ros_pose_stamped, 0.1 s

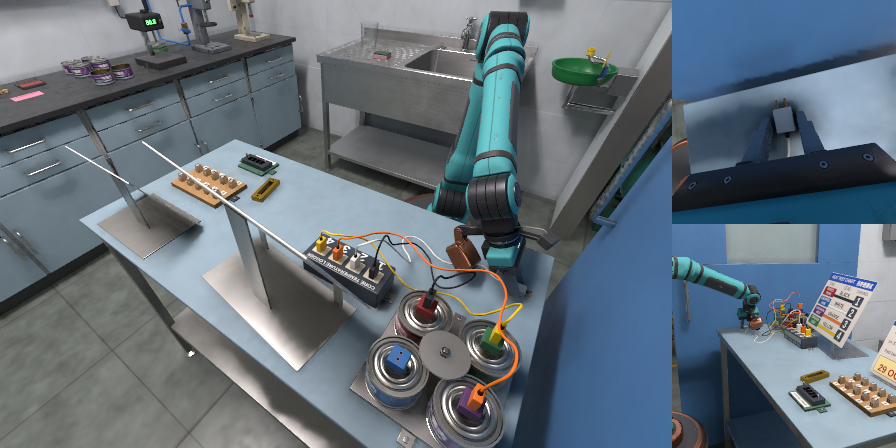R 492 419 17, -14 48 -87, 96 28 0, 35. Base. Camera 1059 502 584, -45 -59 -67, -78 63 -2
pose: {position: {x: 0.4921, y: 0.4191, z: 0.0172}, orientation: {x: -0.579, y: -0.774, z: -0.154, w: 0.205}}
gripper: {position: 0.0347}
base: {forward: 0.0000, left: 0.0000, turn_left: 0.000}

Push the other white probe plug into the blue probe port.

pose: {position: {x: 0.4924, y: 0.4192, z: 0.0167}, orientation: {x: -0.579, y: -0.774, z: -0.154, w: 0.205}}
gripper: {position: 0.0000}
base: {forward: 0.0001, left: 0.0000, turn_left: 0.000}
